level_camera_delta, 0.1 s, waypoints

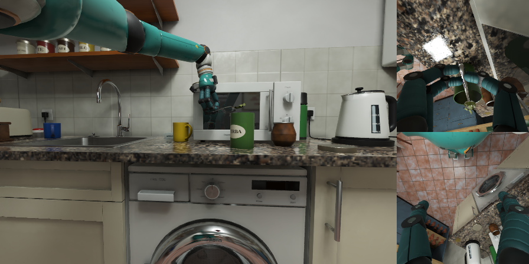R 146 -308 56, 0 100 0, -65 0 76, 126, tips 0 -75 146, 12 74 147, -12 74 147. L 59 -52 583, 20 98 -6, 57 -6 82, 4, tips 0 11 129, 12 -13 130, -12 -7 130. Camera 82, 0 5 100, 100 0 0

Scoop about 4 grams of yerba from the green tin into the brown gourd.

R500500500 L497498499497498492498t500498499i500501500m500502499
